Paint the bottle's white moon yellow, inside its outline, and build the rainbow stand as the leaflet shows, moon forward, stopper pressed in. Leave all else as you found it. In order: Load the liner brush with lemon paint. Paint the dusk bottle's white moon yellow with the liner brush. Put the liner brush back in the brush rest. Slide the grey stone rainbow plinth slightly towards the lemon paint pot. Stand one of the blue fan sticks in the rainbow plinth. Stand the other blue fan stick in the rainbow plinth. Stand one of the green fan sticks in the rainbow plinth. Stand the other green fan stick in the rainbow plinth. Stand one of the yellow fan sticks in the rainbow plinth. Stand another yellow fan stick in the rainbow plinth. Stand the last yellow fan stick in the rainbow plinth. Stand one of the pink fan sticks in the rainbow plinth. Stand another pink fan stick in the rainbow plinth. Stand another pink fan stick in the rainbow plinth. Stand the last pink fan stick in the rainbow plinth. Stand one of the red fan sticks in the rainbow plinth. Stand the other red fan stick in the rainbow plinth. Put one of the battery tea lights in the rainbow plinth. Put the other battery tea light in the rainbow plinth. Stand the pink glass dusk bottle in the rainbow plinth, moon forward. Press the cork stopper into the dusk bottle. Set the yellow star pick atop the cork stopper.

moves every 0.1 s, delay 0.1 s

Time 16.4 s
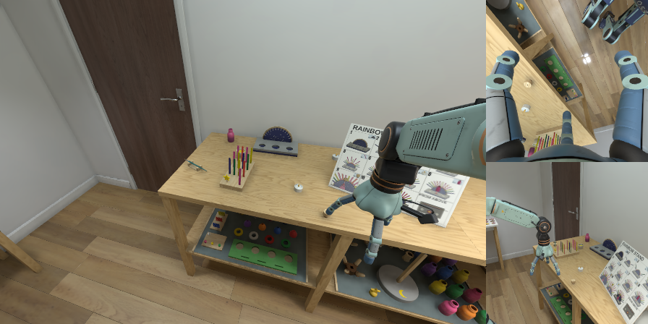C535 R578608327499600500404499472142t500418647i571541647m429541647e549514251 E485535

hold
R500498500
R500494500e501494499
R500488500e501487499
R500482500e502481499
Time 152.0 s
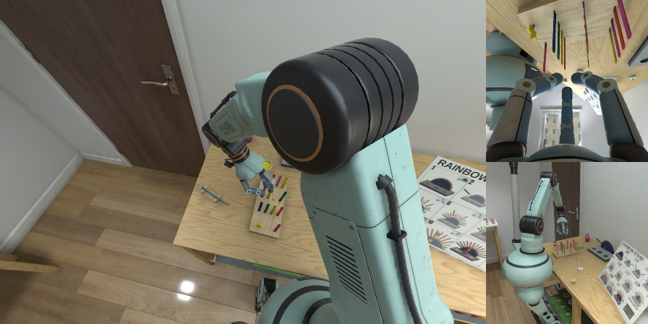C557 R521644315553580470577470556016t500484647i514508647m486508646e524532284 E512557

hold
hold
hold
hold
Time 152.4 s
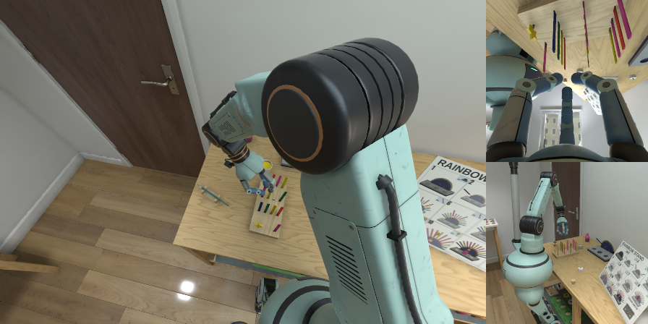C557 R521644315553580470577470556016t500484647i514508647m486508646e524532284 E512557

hold
hold
hold
hold
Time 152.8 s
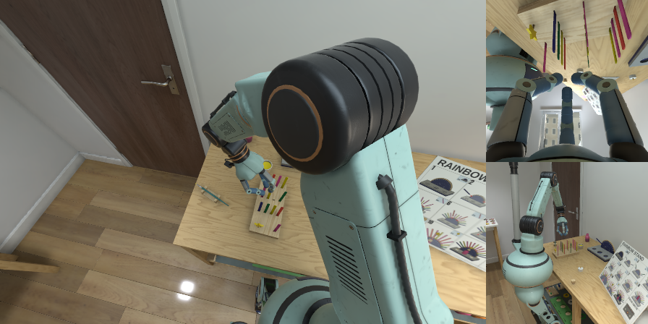C557 R521644315553580470577470556016t500484647i514508647m486508646e524532284 E512557

hold
hold
hold
hold
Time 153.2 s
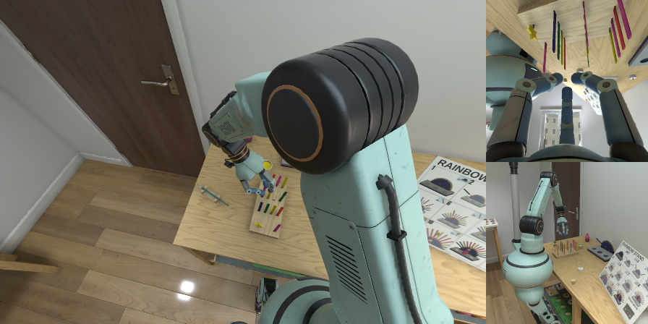C557 R521644315553580470577470556016t500484647i514508647m486508646e524532284 E512557

hold
hold
hold
hold
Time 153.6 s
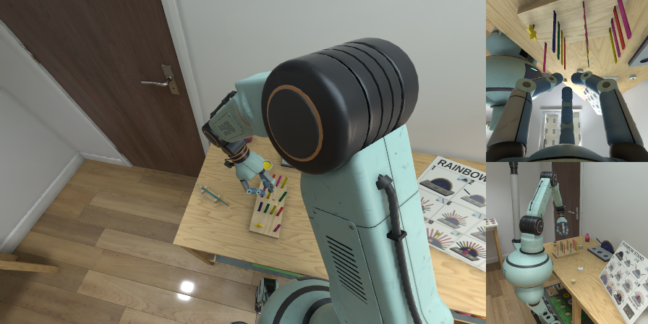C557 R521644315553580470577470556016t500484647i514508647m486508646e524532284 E512557

hold
hold
hold
hold
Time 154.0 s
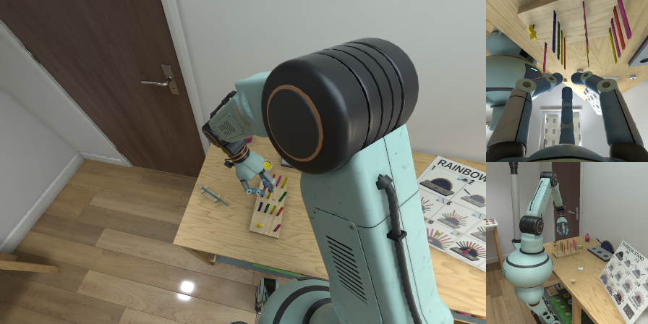C557 R521644315553580470577470556016t500484647i514508647m486508646e524532284 E512557

hold
hold
hold
hold
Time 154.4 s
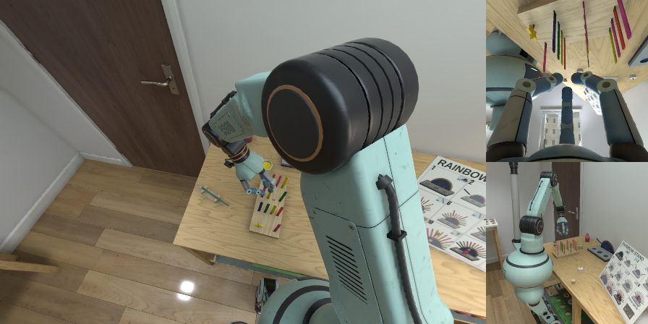C557 R521644315553580470577470556016t500484647i514508647m486508646e524532284 E512557

hold
hold
hold
hold
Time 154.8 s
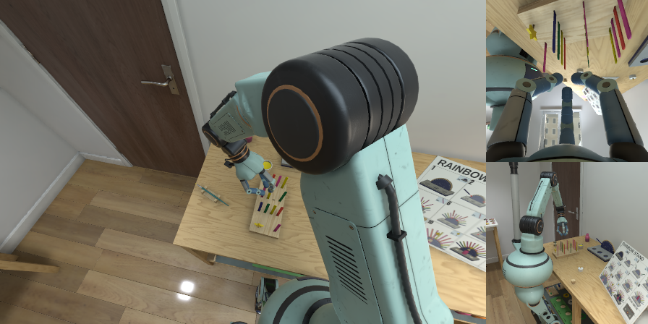C557 R521644315553580470577470556016t500484647i514508647m486508646e524532284 E512557

hold
hold
hold
hold
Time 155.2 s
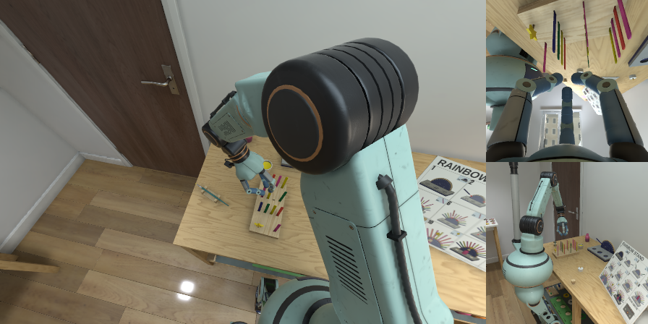C557 R521644315553580470577470556016t500484647i514508647m486508646e524532284 E512557

hold
hold
hold
hold
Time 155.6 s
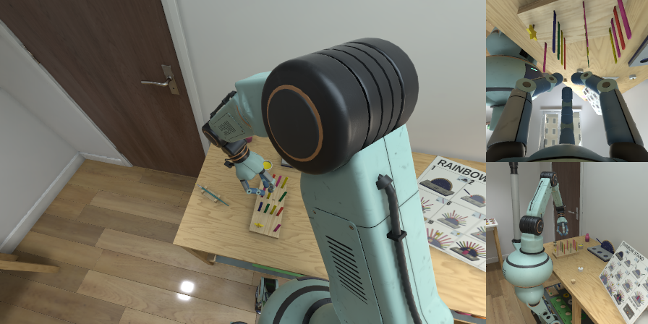C557 R521644315553580470577470556016t500484647i514508647m486508646e524532284 E512557

hold
hold
hold
hold
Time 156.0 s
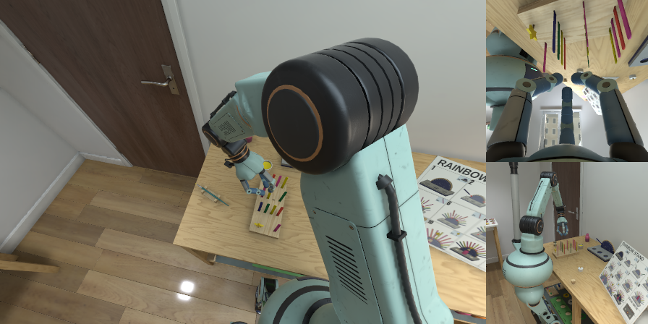C557 R521644315553580470577470556016t500484647i514508647m486508646e524532284 E512557

hold
hold
hold
hold
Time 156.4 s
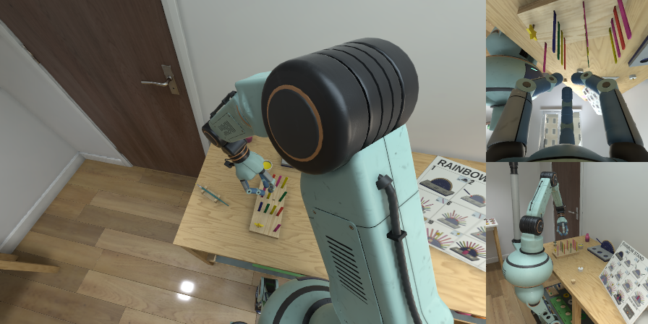C557 R521644315553580470577470556016t500484647i514508647m486508646e524532284 E512557

hold
hold
hold
hold
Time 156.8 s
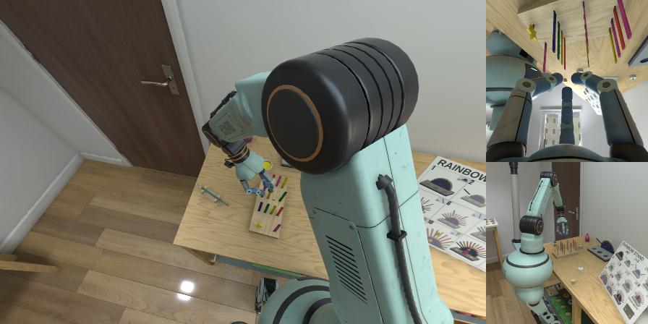C557 R521644315553580470577470556016t500484647i514508647m486508646e524532284 E512557

R499508500
R499516500
R499518500
R499515500
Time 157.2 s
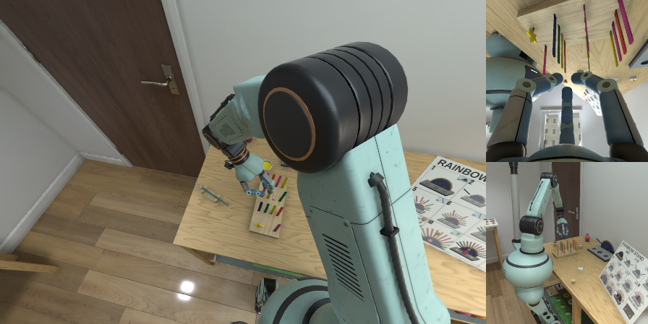C557 R521647315553580470577470556016t500484647i514508647m486508646e522534285 E512557

R499509500
hold
hold
hold
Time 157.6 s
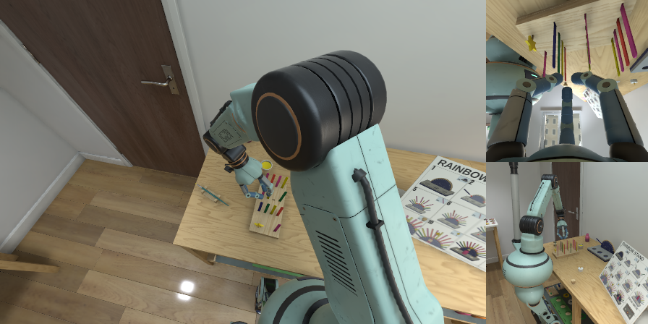C557 R520652315553580470577470556016t500484647i514508647m486508646e521536287 E512557

hold
hold
hold
hold
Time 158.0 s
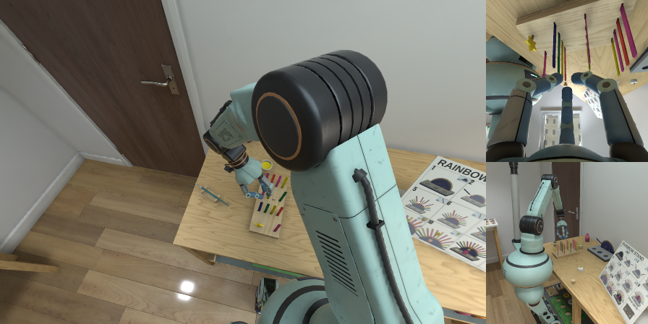C557 R520651315553580470577470556016t500484647i514508647m486508646e521536287 E512557

hold
R499503495500494500500
R498506491500489500500
R497507488500487500500
